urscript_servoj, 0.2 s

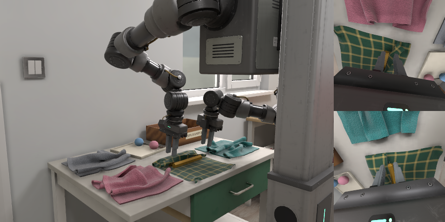R joints 3 16 -44 118 28 -104 -73, 368 -148 77, 17 0 -99, -99 -3 -17, 24. L joints 76 1 -122 105 -64 -28 105, 378 56 77, 12 1 -99, 99 2 12, 23. Torso joints 869. Base. Camera -420 796 410, 74 -66 -15, -67 -74 0
servoj([0.0490, 0.2720, -0.7658, 2.0653, 0.4802, -1.8151, -1.2708]) # right
rq_move(200) # right
servoj([1.3349, 0.0252, -2.1305, 1.8396, -1.1167, -0.4891, 1.8280]) # left
rq_move(201) # left
set_torso([0.869])
set_base([0.000, 0.000, 0.0000])

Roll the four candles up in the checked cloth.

servoj([0.0521, 0.2429, -0.7215, 2.0301, 0.4936, -1.8435, -1.3253]) # right
servoj([1.3460, 0.0782, -2.0851, 1.7039, -1.0662, -0.2678, 1.6422]) # left
set_base([0.000, 0.000, 0.0002])
